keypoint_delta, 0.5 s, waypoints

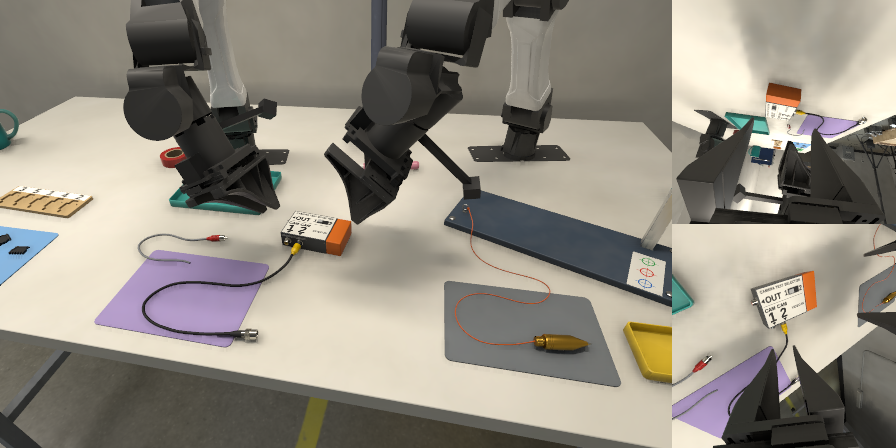R -113 329 470, 40 89 -22, 84 -45 -31, 24. L 32 325 460, -59 78 20, -32 0 -95, 75. Camera 1219, -2 62 78, 100 4 0

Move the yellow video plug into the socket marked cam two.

done
